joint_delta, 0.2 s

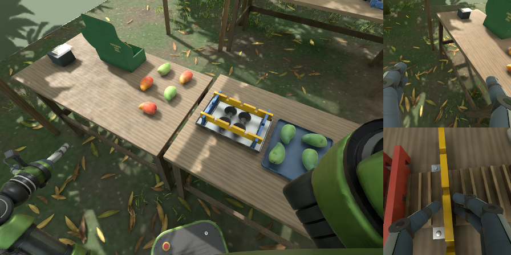R joints 86 40 45 9 -34 121, 86 -970 43, -40 -41 -82, -71 71 0, 19, tips 0 -19 145, 12 18 147, -12 18 147. L joints 41 -10 140 56 -91 69, 471 384 245, 77 28 -57, 34 -94 0, 126, tips 0 75 145, 12 -74 147, -12 -74 147. Torso joints 665. Base. Head -16 57. Camera 99 -21 808, 53 -15 -84, -27 -96 0

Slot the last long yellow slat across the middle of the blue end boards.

R500500498500502500491t500505500i500494500m500495500 B500500500
